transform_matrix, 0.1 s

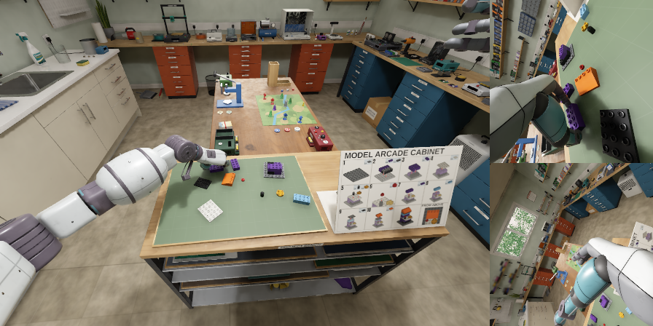R 519 -417 617, 72 69 -12, 61 -70 -38, 119, tips 21 -14 152, 30 130 154, 6 130 155. L 798 80 35, 49 7 -87, -16 99 -1, 37, tips 21 -18 153, 22 -97 155, 8 -54 92. Camera 140 -6 670, 72 -5 -69, -7 -100 0
right matrix: 0.343 0.607 0.716 0.519 -0.200 -0.698 0.688 -0.417 0.918 -0.380 -0.118 0.617; gripper: 0.119; thumb: 0.021 -0.014 0.152; index: 0.030 0.130 0.154; middle: 0.006 0.130 0.155
left matrix: -0.856 -0.162 0.491 0.798 -0.148 0.987 0.069 0.080 -0.496 -0.013 -0.868 0.035; gripper: 0.037; thumb: 0.021 -0.018 0.153; index: 0.022 -0.097 0.155; middle: 0.008 -0.054 0.092

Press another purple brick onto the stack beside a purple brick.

right matrix: 0.344 0.607 0.716 0.519 -0.200 -0.698 0.688 -0.417 0.917 -0.380 -0.118 0.617
left matrix: -0.856 -0.162 0.491 0.798 -0.148 0.987 0.069 0.080 -0.496 -0.013 -0.868 0.034; gripper: 0.020; thumb: 0.024 -0.052 0.146; index: 0.026 -0.064 0.147; middle: 0.008 -0.054 0.088
